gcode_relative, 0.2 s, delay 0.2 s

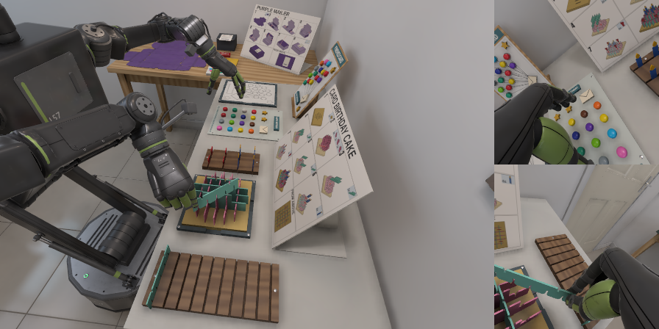R 493 -143 142, 19 6 -98, 68 -73 9, 0, tips 15 39 125, 17 52 126, 6 44 66, -10 42 58, -22 41 53. L 431 326 160, -1 -1 -100, -99 -12 1, 96, tips 15 12 123, 21 -106 124, 4 -106 125, -13 -107 122, -28 -104 102. Base. Camera 667 -439 591, -13 70 -70, 97 22 5

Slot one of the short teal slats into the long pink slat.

T1 G91 G1 X-8.2 Y31.0 Z1.6 A0.3 B0.1 C-8.2 S0.0
T2 G91 G1 X-0.1 Y0.5 Z-0.1
